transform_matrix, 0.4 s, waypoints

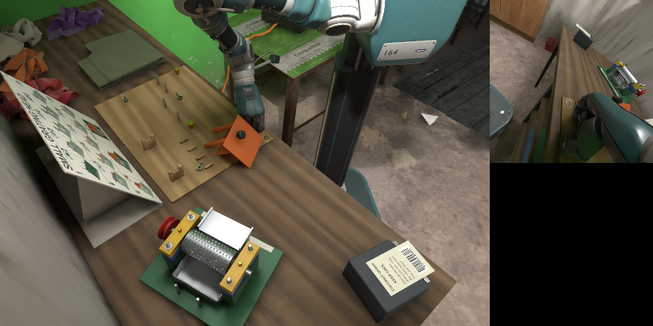R 78 -360 817, 1 0 -100, 98 21 1, 9, tips 17 30 105, 18 65 106, 6 44 71, -10 40 63, -21 39 56. Base. Camera 838 -439 1556, -64 4 -77, 8 100 -2
matrix: -0.208 0.978 0.007 0.078 0.978 0.208 -0.002 -0.360 -0.003 0.006 -1.000 0.817; gripper: 0.009; thumb: 0.017 0.030 0.105; index: 0.018 0.065 0.106; middle: 0.006 0.044 0.071; ring: -0.010 0.040 0.063; little: -0.021 0.039 0.056
base: 0.000 0.000 0.000

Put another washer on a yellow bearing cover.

matrix: -0.207 0.978 0.008 0.078 0.978 0.207 0.000 -0.360 -0.002 0.008 -1.000 0.834; gripper: 0.015; thumb: 0.017 0.026 0.107; index: 0.017 0.067 0.108; middle: 0.006 0.044 0.075; ring: -0.010 0.040 0.065; little: -0.021 0.039 0.059
